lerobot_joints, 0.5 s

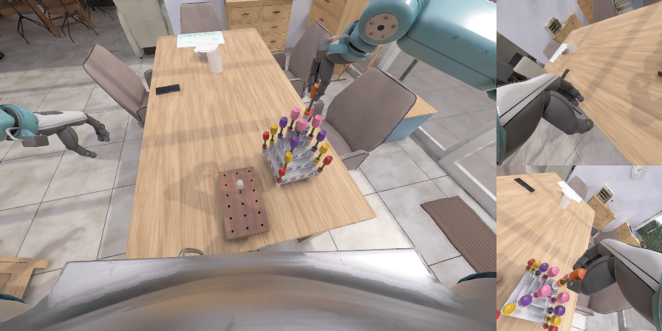R joints 93 48 -75 109 63 -84 58, 523 -200 399, -2 1 -100, 100 2 -2, 22, tips 15 27 125, 21 65 125, 4 65 126. L joints 52 93 -52 123 71 -53 32, 419 401 319, 0 0 -100, -99 10 0, 41, tips 15 -19 124, 21 -75 126, 4 -75 125. Torso joints 388. Base. Head -2 57. Camera 113 -2 671, 54 -2 -84, -4 -100 0
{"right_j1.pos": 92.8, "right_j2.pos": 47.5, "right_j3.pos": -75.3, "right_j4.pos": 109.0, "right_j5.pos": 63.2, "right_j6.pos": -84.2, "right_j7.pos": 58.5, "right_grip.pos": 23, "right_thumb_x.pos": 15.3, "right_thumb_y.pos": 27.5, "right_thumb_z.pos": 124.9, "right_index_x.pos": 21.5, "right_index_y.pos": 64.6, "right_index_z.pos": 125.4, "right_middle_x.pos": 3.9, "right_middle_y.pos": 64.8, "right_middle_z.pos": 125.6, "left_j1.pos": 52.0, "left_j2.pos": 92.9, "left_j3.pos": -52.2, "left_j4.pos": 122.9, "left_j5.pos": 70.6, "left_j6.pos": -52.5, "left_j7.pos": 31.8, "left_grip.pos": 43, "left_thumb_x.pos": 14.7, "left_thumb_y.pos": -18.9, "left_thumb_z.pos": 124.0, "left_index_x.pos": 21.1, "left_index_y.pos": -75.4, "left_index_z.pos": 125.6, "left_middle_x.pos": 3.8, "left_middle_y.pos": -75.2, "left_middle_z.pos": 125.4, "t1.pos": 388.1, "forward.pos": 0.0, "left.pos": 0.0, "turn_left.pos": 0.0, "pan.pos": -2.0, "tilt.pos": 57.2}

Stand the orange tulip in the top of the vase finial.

{"right_j1.pos": 95.8, "right_j2.pos": 46.8, "right_j3.pos": -73.2, "right_j4.pos": 107.4, "right_j5.pos": 66.4, "right_j6.pos": -87.4, "right_j7.pos": 56.7, "right_grip.pos": 34, "right_thumb_x.pos": 16.2, "right_thumb_y.pos": 20.9, "right_thumb_z.pos": 125.0, "right_index_x.pos": 21.5, "right_index_y.pos": 72.0, "right_index_z.pos": 125.4, "right_middle_x.pos": 3.9, "right_middle_y.pos": 72.1, "right_middle_z.pos": 125.5, "left_j1.pos": 52.0, "left_j2.pos": 92.9, "left_j3.pos": -52.2, "left_j4.pos": 122.9, "left_j5.pos": 70.6, "left_j6.pos": -52.5, "left_j7.pos": 31.9, "left_grip.pos": 44, "left_thumb_x.pos": 14.8, "left_thumb_y.pos": -18.7, "left_thumb_z.pos": 124.0, "left_index_x.pos": 21.0, "left_index_y.pos": -76.0, "left_index_z.pos": 125.5, "left_middle_x.pos": 3.8, "left_middle_y.pos": -75.9, "left_middle_z.pos": 125.3, "t1.pos": 388.1, "forward.pos": -0.1, "left.pos": 0.2, "turn_left.pos": 0.0, "pan.pos": -2.0, "tilt.pos": 57.2}
